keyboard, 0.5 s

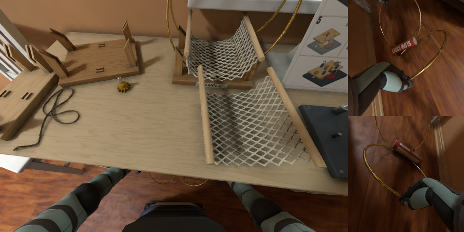R 269 906 88, 35 90 -26, -59 43 68, 0, tips 12 41 102, 18 40 104, 5 40 105. L -189 866 156, -46 89 1, -84 -43 -34, 0, tips 11 -42 103, 18 -41 104, 3 -43 106. Base. Head 0 32. Camera 1064, 0 87 49, 100 0 0

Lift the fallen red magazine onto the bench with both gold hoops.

R> a2 f1 s1 L> a1 f1 s6 q3
